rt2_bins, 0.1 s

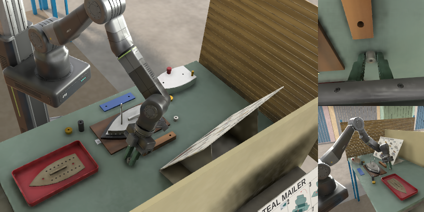R 611 -244 16, -17 -37 -91, 91 -41 0, 22. Base. Camera 1009 -903 1036, -30 65 -70, 87 48 7

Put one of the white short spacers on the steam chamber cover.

0 128 128 128 128 128 128 254 128 128 128
